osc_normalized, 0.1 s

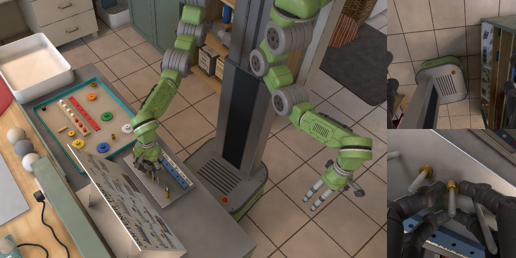R 542 8 33, 0 0 -100, 42 -91 0, 12, tips 18 -13 147, 18 15 147, -18 7 146, -18 -8 146. L 245 555 125, 0 0 -100, 96 -29 0, 126, tips 18 74 147, 18 -74 147, -18 -74 147, -18 74 147. Base. Camera 975 592 1135, -48 -42 -77, -68 74 2

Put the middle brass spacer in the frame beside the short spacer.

[-0.001, -0.006, 0.050, 0.000, 0.000, 0.000, 0.74, 0.000, -0.014, 0.002, 0.000, 0.013, 0.001, 0.000, 0.013, 0.001, 0.000, -0.013, 0.001, 0.000, 0.000, 0.000, 0.000, 0.000, 0.000, -1.00, 0.000, 0.000, 0.000, 0.000, 0.000, 0.000, 0.000, 0.000, 0.000, 0.000, 0.000, 0.000, 0.000, 0.000, 0.000]
